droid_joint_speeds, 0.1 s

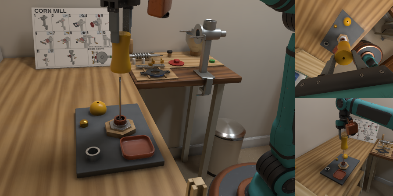R joints -2 4 75 0 101 -148, 675 19 301, 0 0 -100, -51 -86 0, 51. Camera 697 670 454, -13 -88 -45, -99 13 4

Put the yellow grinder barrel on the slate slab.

[0.20, -0.11, 0.46, 0.01, -0.33, -0.31, 0.63]
